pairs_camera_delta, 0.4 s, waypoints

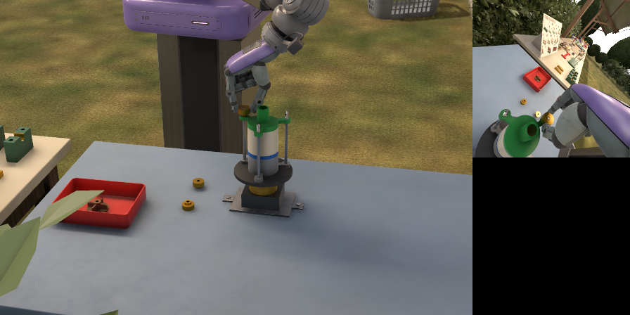R 16 -99 1378, 2 88 47, -100 -3 9, 2, tips 14 32 121, 16 65 122, 7 33 70, -8 28 64, -16 31 56. Base. Camera 1561, -2 -88 -47

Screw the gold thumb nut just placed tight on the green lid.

position x=-2 y=+1 z=-1 rotation rx=-0.3 ry=-22.6 rz=-12.0 grip=+1 thumb thumb_x=+0 thumb_y=-1 thumb_z=+0 index index_x=+0 index_y=+1 index_z=+0 middle middle_x=+0 middle_y=+0 middle_z=+1 ring ring_x=+0 ring_y=+0 ring_z=-1 little little_x=-1 little_y=+0 little_z=+0 | base forward=+0 left=+0 turn_left=+0.0
